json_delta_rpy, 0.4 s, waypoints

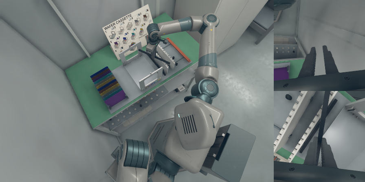R 492 -425 1001, 0 -1 -100, -1 100 -1, 11. L 248 286 1304, 24 37 -90, 6 92 39, 20. Base. Camera 147 148 1948, 29 -25 -92, -83 -54 -12

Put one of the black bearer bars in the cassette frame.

{"right": {"position": {"x": 49.3, "y": 106.2, "z": -35.7}, "rotation": {"roll": 0.0, "pitch": 0.1, "yaw": 1.3}, "grip": 0.00}, "left": {"position": {"x": 0.1, "y": 0.8, "z": -0.2}, "rotation": {"roll": -0.2, "pitch": 0.0, "yaw": 0.0}}, "base": {"forward": 0.1, "left": 0.1, "turn_left": 0.0}}
